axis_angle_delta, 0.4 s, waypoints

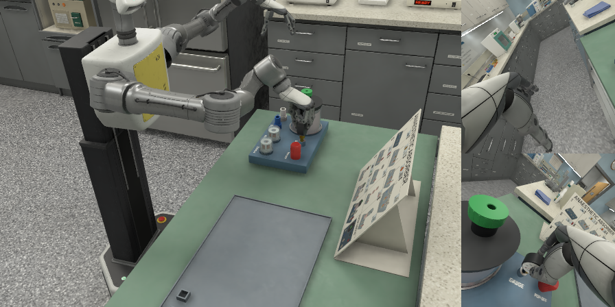R 646 63 121, 5 -5 -100, 99 -14 6, 9, tips 16 32 134, 17 66 135, 7 49 67, -11 47 60. L 443 540 275, 0 -1 -100, -93 -36 1, 104, tips 9 10 133, 25 -112 135, 7 -113 135, -11 -113 131. Base. Camera 888 -1304 954, -29 77 -56, 95 31 -7

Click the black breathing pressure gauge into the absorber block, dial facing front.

right position: 0.3 0.0 0.1; rotation: -0.76 0.65 -0.02 0.2; gripper: 0.0; thumb: 0.8 2.8 -1.0; index: 0.5 -2.7 -1.2; middle: 0.0 -0.1 0.1; ring: 0.0 -0.1 0.0
left position: 0.0 -0.1 0.0
base: 0.0 0.0 0.0
